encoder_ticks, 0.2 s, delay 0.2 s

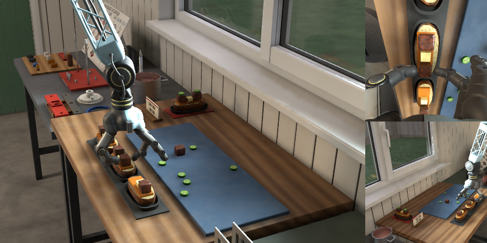R joints -5 43 -9 116 19 20 -14, 639 -30 57, 2 0 -100, 100 -9 2, 36, tips 0 -32 158, 30 110 168, 0 27 160, -30 110 168. Torso joints 574. Base. Camera 126 -1288 800, 44 79 -42, 87 -49 0
1994,2542,1940,3373,2264,2281,1883,36,0,-32,158,30,110,168,0,27,160,-30,110,168,574,0,0,2048

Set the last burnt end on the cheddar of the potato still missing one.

1975,2523,1920,3343,2252,2333,1903,41,0,-33,158,30,124,158,0,31,160,-30,123,158,574,0,0,2048
